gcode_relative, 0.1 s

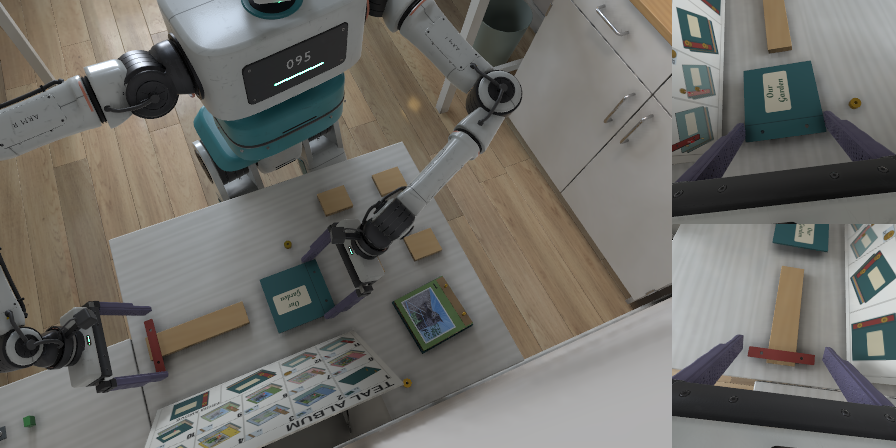R 337 -468 47, 9 54 -84, 98 -17 0, 128. L 408 -117 31, -9 -55 -83, -99 17 0, 125. Base. Camera 681 -284 1024, -34 25 -90, 54 84 3

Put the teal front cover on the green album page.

T1 G91 G1 X0.0 Y0.0 Z0.0 A0.0 B0.0 C0.0 S128.0
T2 G91 G1 X0.4 Y8.6 Z13.2 A0.0 B0.0 C0.0 S116.0
